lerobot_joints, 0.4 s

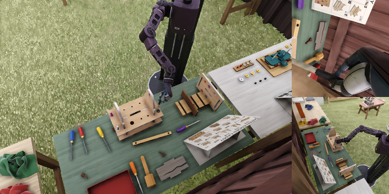R joints 95 11 -118 72 29 -47 22, 708 -20 280, 70 -54 -47, 56 82 -11, 2, tips 16 29 104, 16 48 105, 6 38 53, -9 36 47, -18 35 43. Torso joints 779. Base. Camera 1273 16 1300, -48 -11 -87, -25 97 1
{"j1.pos": 95.3, "j2.pos": 10.6, "j3.pos": -118.0, "j4.pos": 71.7, "j5.pos": 28.6, "j6.pos": -47.5, "j7.pos": 21.8, "grip.pos": 2, "thumb_x.pos": 16.0, "thumb_y.pos": 28.5, "thumb_z.pos": 104.5, "index_x.pos": 15.9, "index_y.pos": 48.2, "index_z.pos": 105.1, "middle_x.pos": 5.8, "middle_y.pos": 38.0, "middle_z.pos": 52.7, "ring_x.pos": -8.9, "ring_y.pos": 35.8, "ring_z.pos": 47.0, "little_x.pos": -18.4, "little_y.pos": 35.2, "little_z.pos": 42.8, "t1.pos": 778.8, "forward.pos": 0.0, "left.pos": 0.0, "turn_left.pos": 0.0}

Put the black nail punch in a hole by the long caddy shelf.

{"j1.pos": 92.9, "j2.pos": 11.0, "j3.pos": -115.9, "j4.pos": 70.7, "j5.pos": 26.8, "j6.pos": -47.7, "j7.pos": 20.7, "grip.pos": 0, "thumb_x.pos": 15.8, "thumb_y.pos": 44.2, "thumb_z.pos": 98.6, "index_x.pos": 16.5, "index_y.pos": 32.7, "index_z.pos": 98.1, "middle_x.pos": 5.8, "middle_y.pos": 38.1, "middle_z.pos": 52.7, "ring_x.pos": -8.6, "ring_y.pos": 35.6, "ring_z.pos": 47.0, "little_x.pos": -17.8, "little_y.pos": 34.4, "little_z.pos": 42.6, "t1.pos": 778.2, "forward.pos": 0.1, "left.pos": 0.0, "turn_left.pos": 0.0}
